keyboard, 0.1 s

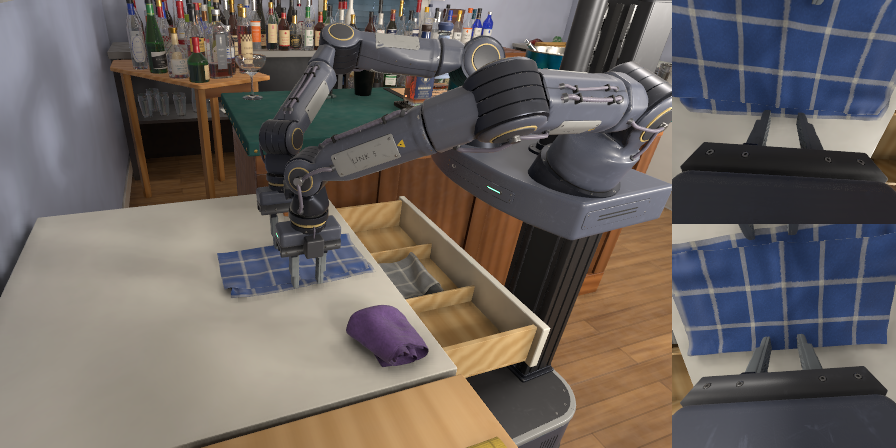R -84 500 805, 6 99 -15, -94 0 -34, 37. L -33 502 676, -1 100 3, 94 0 34, 37. Base. Camera 1301, 2 49 87, 100 -4 0

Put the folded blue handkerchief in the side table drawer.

R> f3 L> f3
